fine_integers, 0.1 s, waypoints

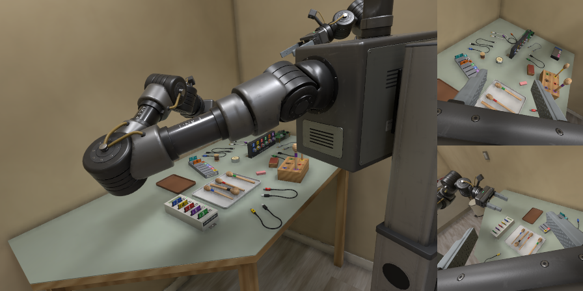R 393 -45 506, 33 88 -35, 93 -37 -4, 110. L 452 270 331, 59 -65 -47, -74 -67 0, 71. Base. Camera -371 644 543, 85 -40 -34, -46 -88 -11
39281,-4488,50596,-17874,-11806,-12040,11000,45181,26996,33112,21860,-9622,13084,7104,0,0,0

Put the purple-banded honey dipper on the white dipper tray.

39434,-4557,50549,-17867,-11794,-12023,11000,45367,21848,30709,21672,-10706,12403,6655,5,1,-1
